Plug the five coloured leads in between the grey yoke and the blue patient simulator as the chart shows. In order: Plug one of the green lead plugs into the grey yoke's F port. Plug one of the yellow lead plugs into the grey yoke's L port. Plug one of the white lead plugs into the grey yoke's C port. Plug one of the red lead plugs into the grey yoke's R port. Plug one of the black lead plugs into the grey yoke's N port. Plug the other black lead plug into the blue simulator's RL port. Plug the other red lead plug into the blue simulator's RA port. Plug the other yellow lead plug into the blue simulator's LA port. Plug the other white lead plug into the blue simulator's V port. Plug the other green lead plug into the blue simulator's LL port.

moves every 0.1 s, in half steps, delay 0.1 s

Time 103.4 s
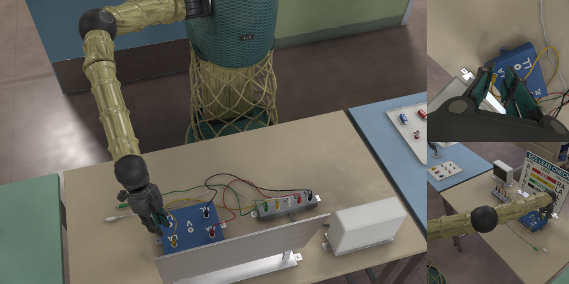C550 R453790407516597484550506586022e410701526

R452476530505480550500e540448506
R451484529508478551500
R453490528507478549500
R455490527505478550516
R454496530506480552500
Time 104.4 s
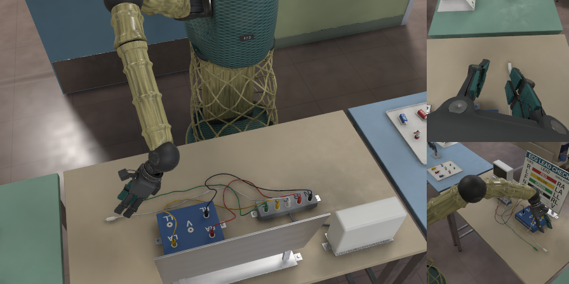C550 R427786422435574482494519598044e437676529

R458526523505480550500e566500481
R459532521505480550500e573510476
R462542517505478550500e578526469
R467550515504480549500e576542464
R474558510504484538500e561554459
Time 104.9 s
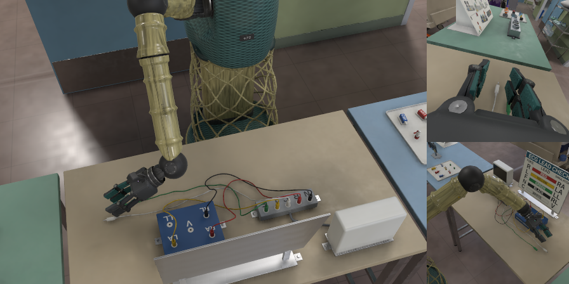C550 R416796427413540469469506595044e456681522

R483562506503488525500e544556462
R490556502502494514500e526550471
R496540502501498506500e511536482
R501520502
R501506502
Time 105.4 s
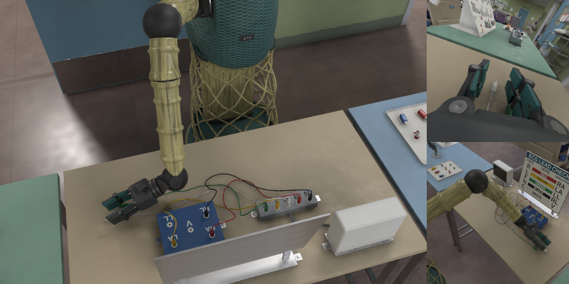C550 R413808427411529465463500593045e462691515

hold
hold
hold
R500502500500498500489
R498506501500496500500
R498510501500494500479
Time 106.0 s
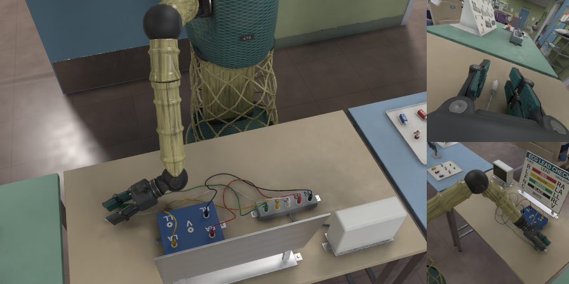C550 R413809427412529464462500592034e462691515

R500510500
R500510500
R500510500
R501510502
R501508502
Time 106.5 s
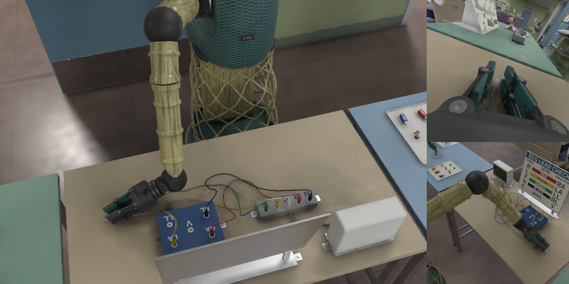C550 R413812427412529462460500592021e462693515

R502508499
R502510499
R500498500
hold
hold
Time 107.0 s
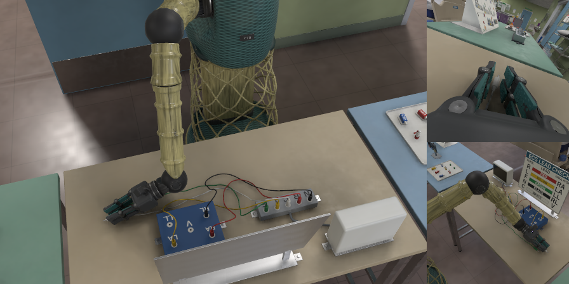C550 R413813427412529462460500592021e463694514

hold
hold
hold
R501500502500500500479
R503502501
R502502499
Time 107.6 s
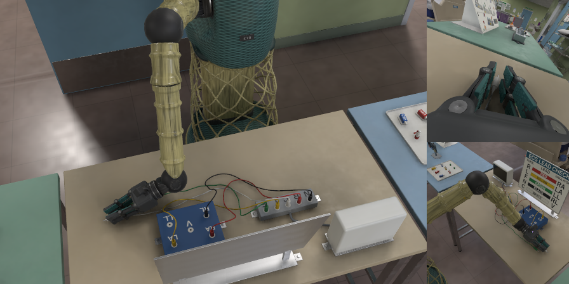C550 R413813428412529462460500592011e463694514

hold
hold
hold
hold
R504478500
R510452498498500496500
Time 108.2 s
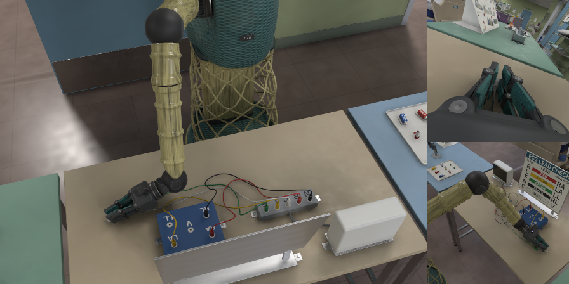C550 R413811427412529462460500592011e463693515

R528422494499506487500e482438532
R546404490497512475500e464428542
R555406486497518464500e453432546
R558418483495522456500e446446542
R560428482496522451500e440460536
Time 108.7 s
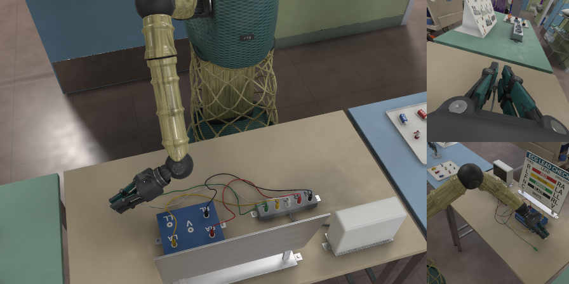C550 R425789424418550471473512596011e454676525

R558436483496522451500e438474528
R556440483496524451500e440486523
R555448482496524451500e442496517
R553456482495522450500e442504513
R552460485495522450500e443508510
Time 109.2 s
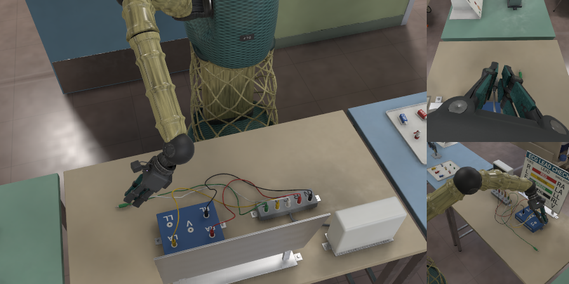C550 R440774419443580483502522598011e439672531

R553464487495524450500e446514507
R555466486495524450500e450518505
R555472486495524450500e453520504
R558478487495524450500e452524502
R565486488495522450500
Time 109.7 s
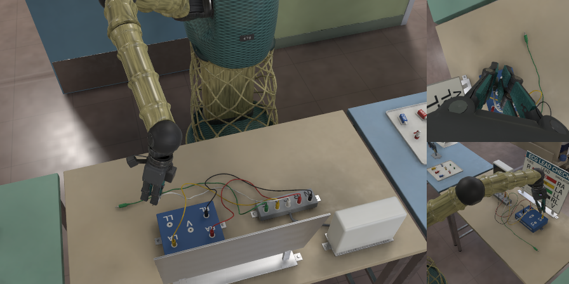C550 R454766416480597487533519592011e427676533

R569496488495522450500
R574514488495522450500
R573536487496522451500
R555572490497516464500
R536602497498510477500e473556479
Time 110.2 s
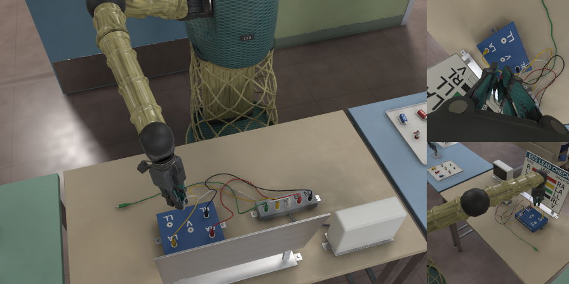C550 R472773412518597483555505583011e418686530

R518604501499506487500e480552480
R505588502
R501564502
R501542502
R501522502
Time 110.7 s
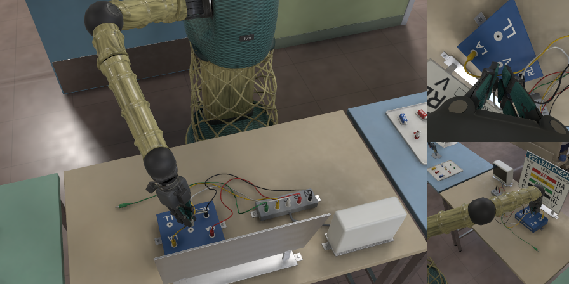C550 R474793412523596482558502582011e416695526

hold
hold
hold
hold
R497502503
R494504507
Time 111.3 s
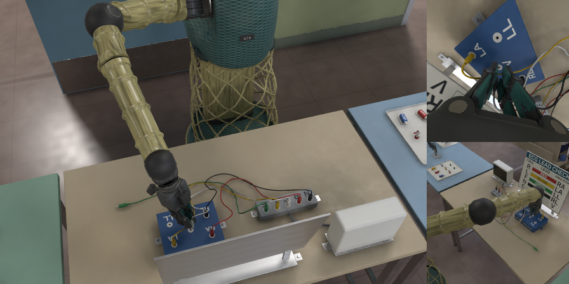C550 R474795412523596482558502582011e416696526

R493506508
R494506507502500499500
R497510503
R499512503
R501514502
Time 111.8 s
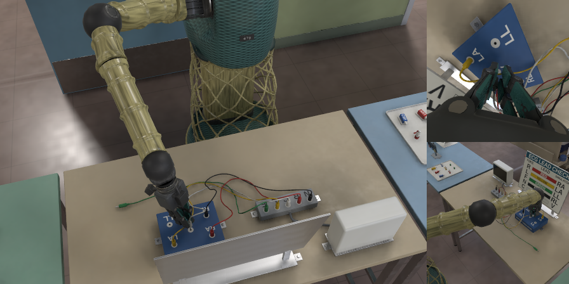C550 R472798414523596482558501582011e415697526

R501512502
R502512499
R502510499
hold
R500506500
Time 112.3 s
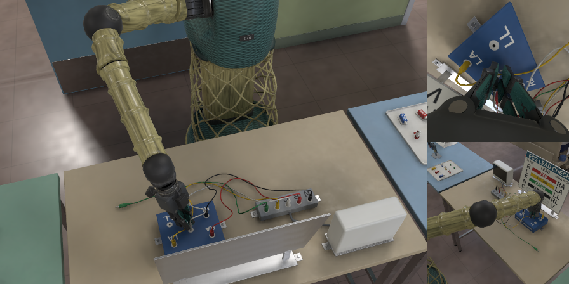C550 R472801414523596482557501582011e415698525

hold
hold
hold
R501508502
R501514502
R501516502500500500500
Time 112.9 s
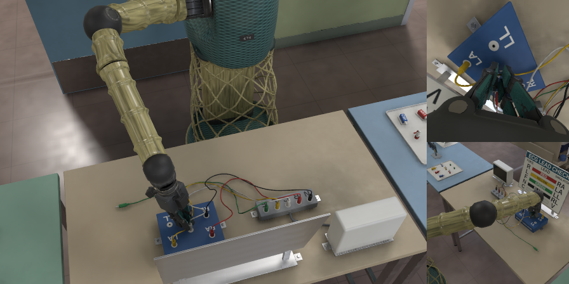C550 R472802414523596482558501582011e415698525

R501516502
R501516502
R501516502
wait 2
R501506502
R501498502
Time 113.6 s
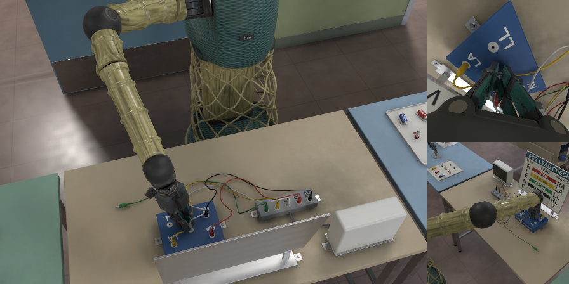C550 R472803414524595481558502582011e414698526

R501496502
hold
hold
hold
R501500502500500500511
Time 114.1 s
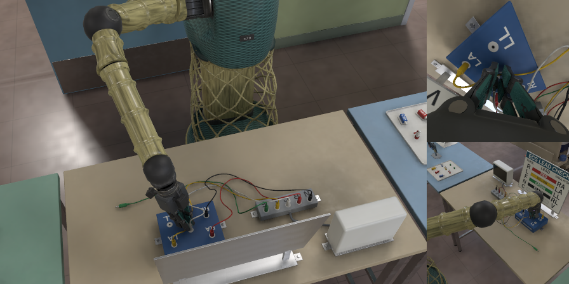C550 R472802414523595482558501582011e415698526

hold
hold
hold
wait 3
R502494499
R503492497500500500496
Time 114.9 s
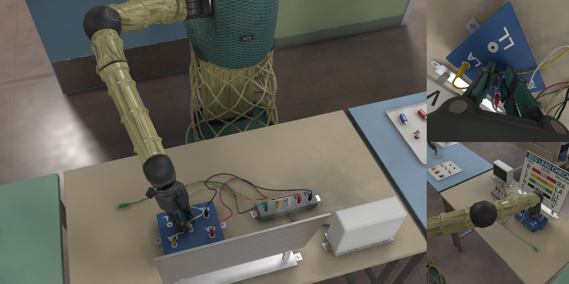C550 R472802414524595482558501582022e415698526

hold
R500498500
hold
R501498502500500500482
hold
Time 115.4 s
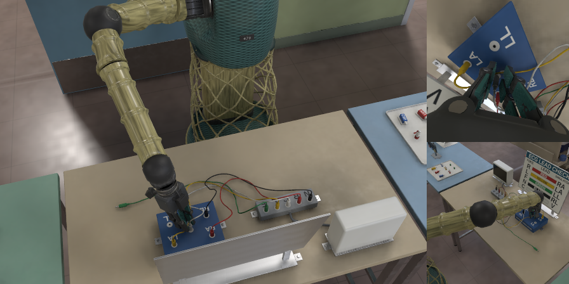C550 R472801414524595482558501582012e415698526

hold
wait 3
R500504500
R500510500
R500516500
R500520500
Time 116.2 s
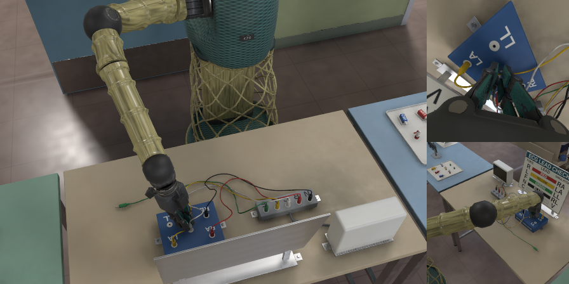C550 R472802414524595481558501582011e415698525

R500520500
R498520501
hold
hold
R500516500e502510495
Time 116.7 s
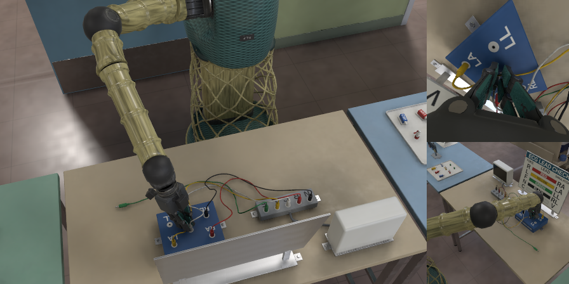C550 R472803414525595481558501582011e414699525

R500520500
hold
R498518501
R498508501
R498498501
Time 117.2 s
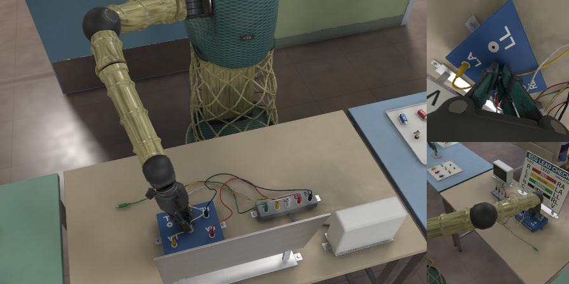C550 R472803414525595481558502582011e414700525

R500496500
hold
hold
R500498500500500500511
hold
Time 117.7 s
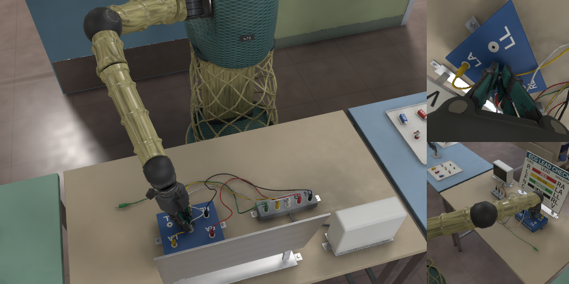C550 R472803414524596482557501582016e415699525

hold
hold
R501500502
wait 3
R494478505
R483456512500498504500
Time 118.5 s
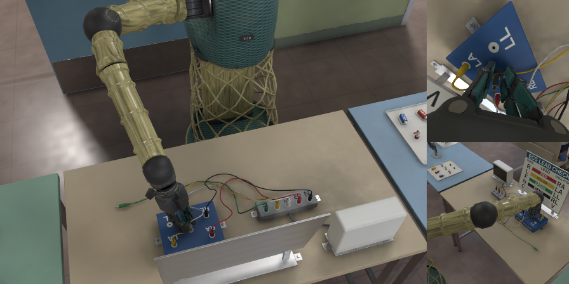C550 R472802414524596482557501582022e414698526

R469440523501492517500
R457440531505486531506
R453450532507484541500e533442516
R452464530508482547500e545446508
R450476529509480549500
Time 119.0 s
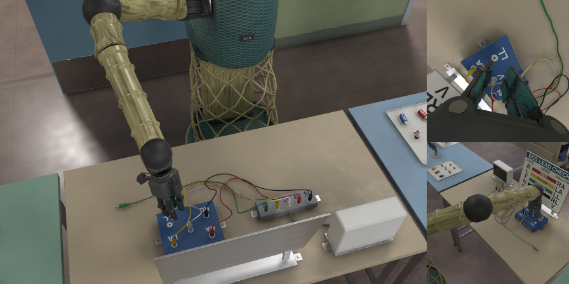C550 R462789421502599487547511587028e419684531

R450482531509480549500
R454488530509482549500
R453490528509482549517
R453496528509480549500e561472499
R453500528509480549500e560478497
